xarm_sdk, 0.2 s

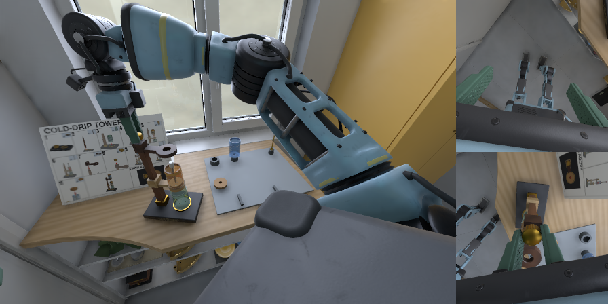R 585 -167 312, 0 0 -100, 82 -57 0, 26. L 349 105 351, 0 0 -100, 0 -100 0, 110. Base. Head -48 36. Camera 164 -65 516, 54 -60 -59, -74 -67 0
right.set_servo_cartesian([584.7, -166.5, 312.2, 180.0, -0.1, 55.4])
right.set_gripper_position(202)
left.set_servo_cartesian([349.4, 105.3, 351.1, 180.0, 0.0, -0.1])
left.set_gripper_position(850)
base.move(0.0, 0.0, 0.0)
head.move(-48.1, 36.0)

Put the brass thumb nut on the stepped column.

right.set_servo_cartesian([584.8, -166.6, 311.3, 180.0, -0.1, 25.5])
right.set_gripper_position(157)
left.set_servo_cartesian([349.6, 105.2, 351.5, 179.9, 0.0, -0.1])
base.move(0.1, 0.2, 0.0)
